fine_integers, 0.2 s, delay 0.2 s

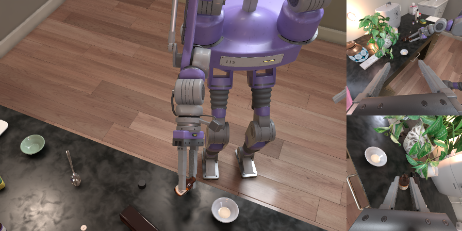R 574 -286 101, 79 -7 -61, 40 -69 60, 28. L 520 86 299, 25 -78 -58, -95 -32 1, 80. Camera 1028 -343 927, -64 3 -77, 5 100 0
57439,-28610,10109,23216,9349,10962,2754,51974,8553,29912,19434,-13876,9956,8000

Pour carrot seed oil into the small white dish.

60983,-23816,8504,21017,12367,10334,1800,51974,8551,29909,19429,-13875,9956,8000
